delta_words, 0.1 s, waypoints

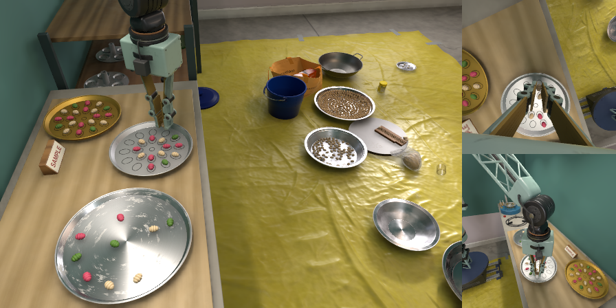R -190 591 783, 0 100 0, 93 0 -37, 14. Camera 658, 0 68 73, 100 0 0

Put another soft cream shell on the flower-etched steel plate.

R left 1 down 4 tipaway 0 close 1
